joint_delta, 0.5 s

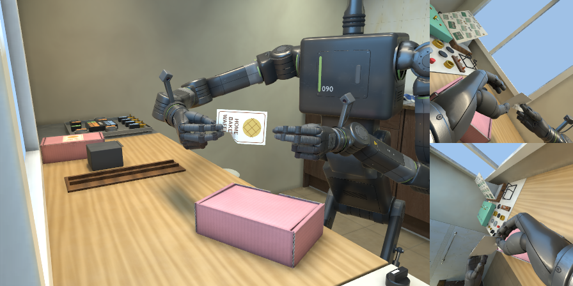R joints 63 50 -66 84 143 -44 27, 527 -114 1060, -31 95 -6, 91 28 -31, 0, tips 17 44 122, 24 52 124, 7 53 124, -10 43 56, -22 42 51. L joints 2 8 -33 125 -38 -30 127, 450 2 1053, 59 -80 10, -80 -60 -11, 31, tips 15 -24 124, 24 -70 126, 7 -70 125, -10 -40 66, -22 -39 60. Torso joints 317. Base. Camera 1127 376 1223, -74 -62 -24, -64 77 -3

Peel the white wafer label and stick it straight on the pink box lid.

Rt502510496i496489496m499497498r500500500l500500500 L537445484450482490481485t500492498i500505499m500504499r500500499l500501500 B500500500
